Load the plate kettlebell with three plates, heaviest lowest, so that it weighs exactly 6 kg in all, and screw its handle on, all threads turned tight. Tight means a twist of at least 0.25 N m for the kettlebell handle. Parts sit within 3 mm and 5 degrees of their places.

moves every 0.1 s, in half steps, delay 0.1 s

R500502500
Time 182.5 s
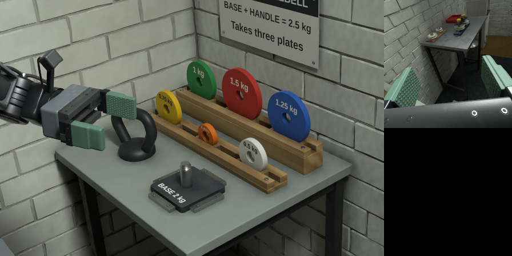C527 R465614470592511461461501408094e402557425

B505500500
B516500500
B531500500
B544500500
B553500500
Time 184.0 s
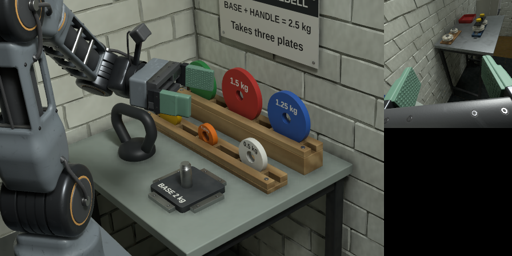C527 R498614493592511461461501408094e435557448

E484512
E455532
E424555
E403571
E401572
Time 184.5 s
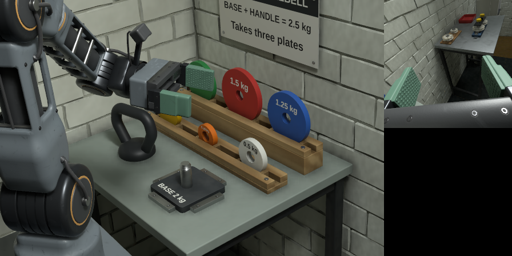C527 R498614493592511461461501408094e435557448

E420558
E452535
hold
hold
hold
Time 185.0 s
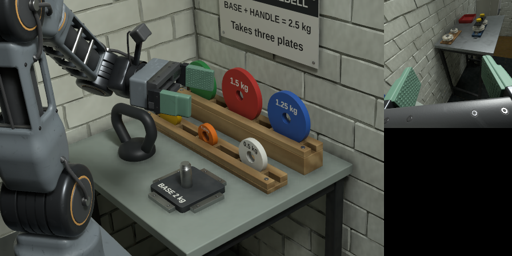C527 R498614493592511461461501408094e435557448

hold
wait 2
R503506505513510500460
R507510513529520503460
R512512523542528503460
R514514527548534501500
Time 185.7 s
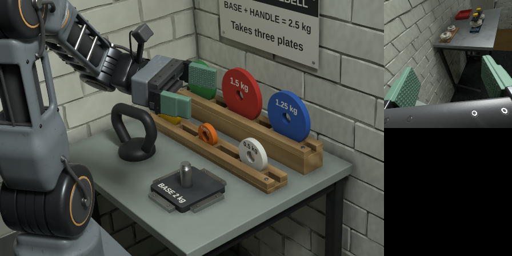C527 R499615495588516456454510412094e436557452

R515518533551538500460
R512520536551540500468
R513520538552542499500
R513520541548544498500
R512522546547544496500
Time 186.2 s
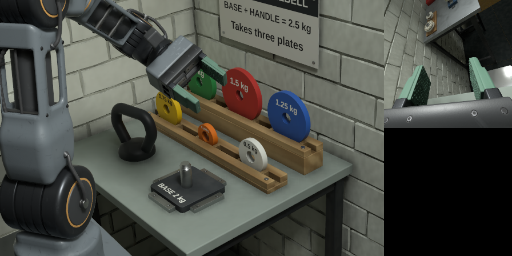C527 R502619504568542440427546449057e441558465

R511524547547546496500
R512524548544548497500
R513522551542548498500
R513522554542550498500
R513522557541550497500
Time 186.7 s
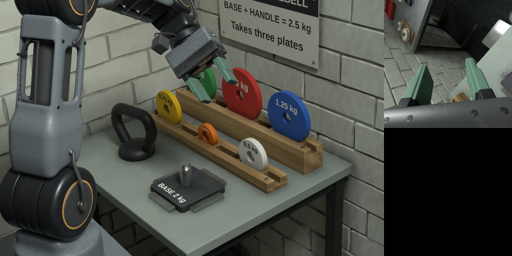C527 R506625518541567438419558509052e449562478

R513524560538552497500
R515522561537554499500
R515520564536554500500
R517520565534554502500
R517520565533556504500
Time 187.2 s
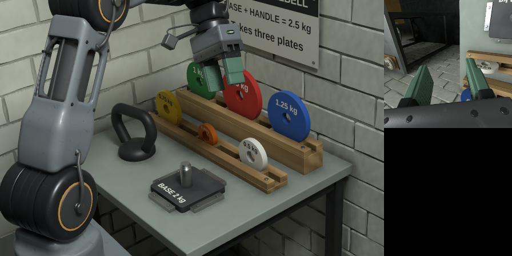C527 R509630535513587453441545567052e458569489

R518518566532556505500
R520516568529558508500
R520514570528558510500
R522514569527558511500
R522512569526558513500
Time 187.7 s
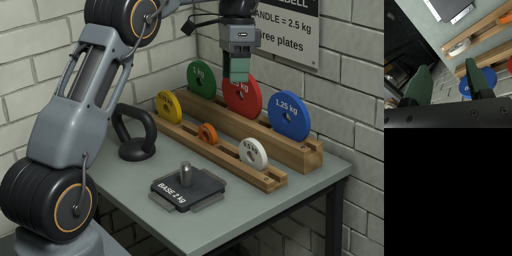C527 R515634554488597480487519597052e469580498

R524510569524558514500
R526508567525558517500
R525506564525558520500
R525504564525556523500
R525504561523556526500
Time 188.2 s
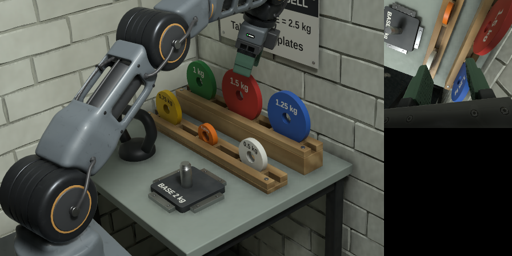C527 R522636573471595514541499591052e480593503

R523504557521552528500
R515512551518542525500
R506520543513530518500
R495526532507518511500
R488528521
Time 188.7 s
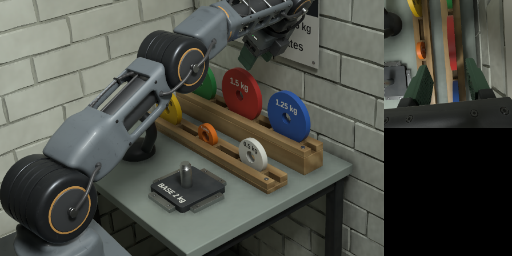C527 R527638588463581545576499564052e486604506

R493518512502502501500
R499510504
hold
hold
R498502499
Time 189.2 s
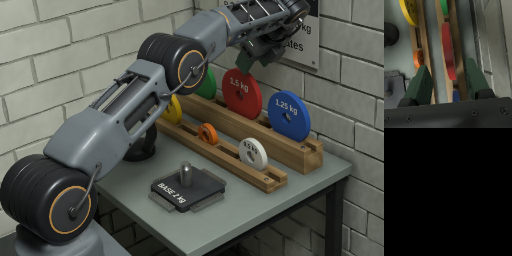C527 R525642591463580547579500562052e485605507

hold
hold
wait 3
R500504500
hold
hold
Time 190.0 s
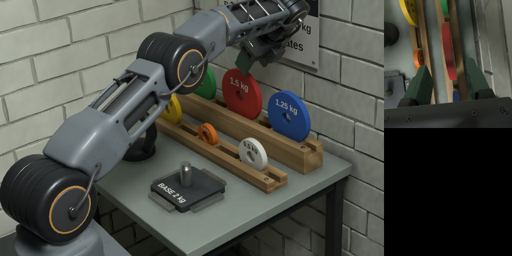C527 R525642591463580547579500562052e485604507

hold
R496516505
R491530511
R487540516
R486544520
R485548521
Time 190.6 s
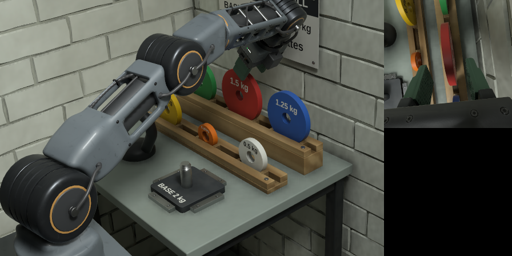C527 R523647594463580547579500562052e485606508

R486548520501498498484
R487540516
R490530512
R495518506
hold
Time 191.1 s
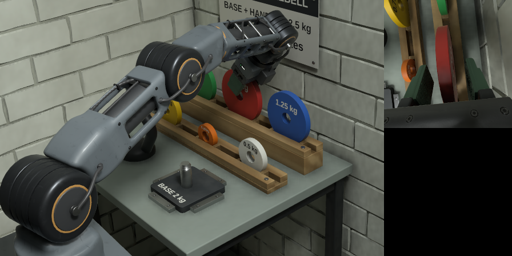C527 R520658598463580547578500562047e484610511

hold
R500500500500500500464
hold
hold
hold
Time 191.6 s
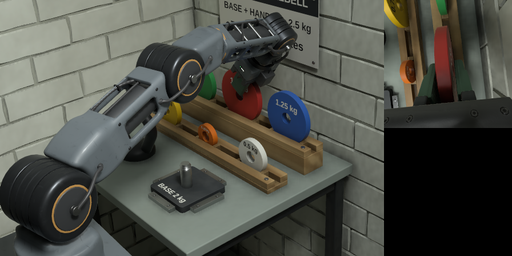C527 R520659599463580547578500562018e484611511

hold
R500502500500498500500
hold
hold
R503484497
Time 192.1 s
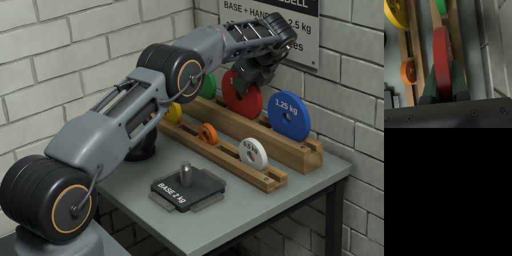C527 R520659599463580547579501562014e484611511

R505466494
R514440480
R521424468
R520432462503504505500
R509456464503508513500
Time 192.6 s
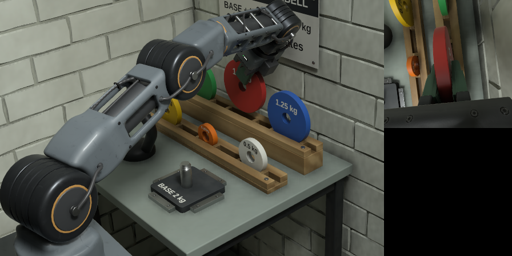C527 R522650595463581546578500563014e484608509

R490484458500512523500
R475504454499518533500
R471514451499522540500
R469512446497522542500
R469514446497522542500
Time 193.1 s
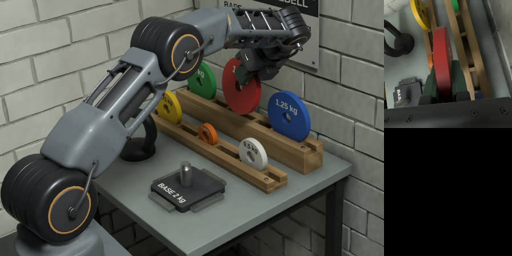C527 R519648584451570552584521550014e484595501

R469514446497522542500
R469514446497522542500
R469514446498522544500
R469516446498522544500
R470516448498524544500
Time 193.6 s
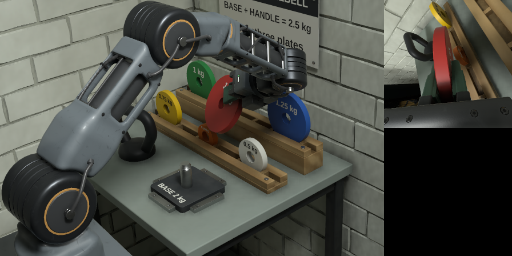C527 R510653570440551562578555531014e483586493

R470514448499522543500
R472514446499522543500
R473516447498522544500
R472516449499522546500
R472516449500522544500
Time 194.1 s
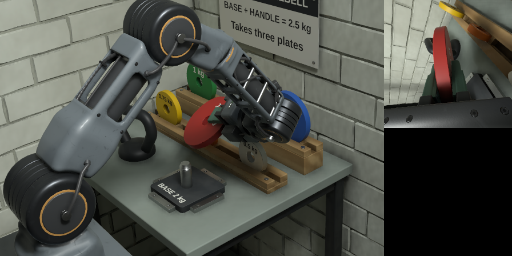C527 R502658556440529575555582513014e484583486

R472516449499522543500
R473516447499522543500
R473516450499522543500
R475518451499520543500
R478520457500518538500
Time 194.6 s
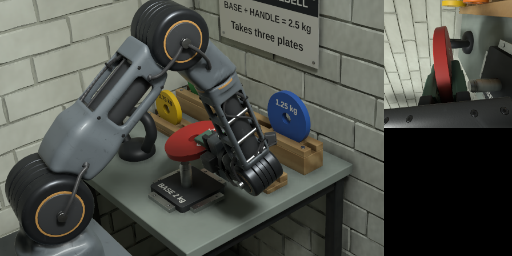C527 R495664542452509587520598501014e487583482

R484524472503512525500
R490524487503504513500
R497514495502500507500
hold
R498498499
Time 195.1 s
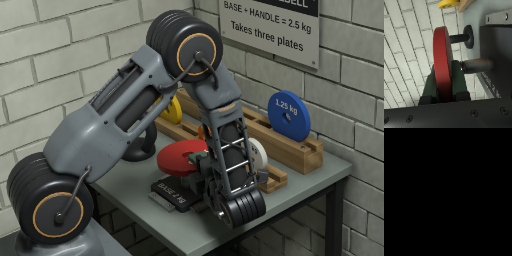C527 R491670535460502592501600498014e492588481

hold
hold
hold
R497496500
R493498502
R490500502
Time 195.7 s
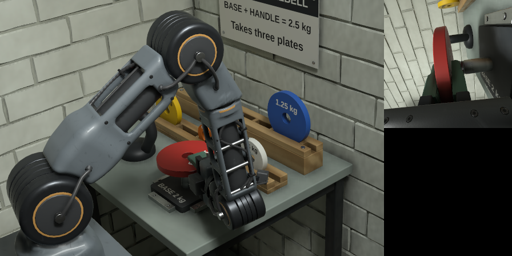C527 R491670535460502592501600498014e492588481

R490502502
R493502502
R496504499
R498506499
R500508500
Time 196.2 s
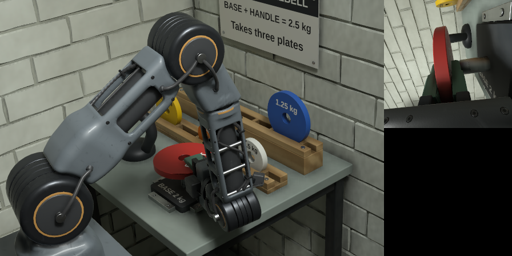C527 R489672536460502592501600498014e493589482

R500508500
R498506499505500504500
R498506499
R500512500503500503540
R500508500502500501540
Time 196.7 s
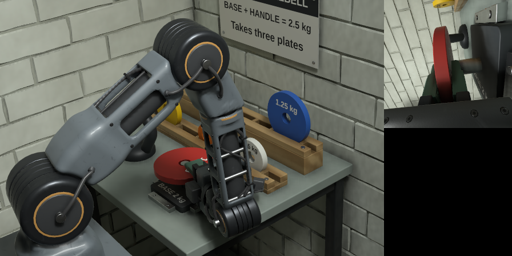C527 R489676536460501592501600499014e495592483

R500498497503500503540
R498496499503502503540
R498500499502500501526
hold
hold
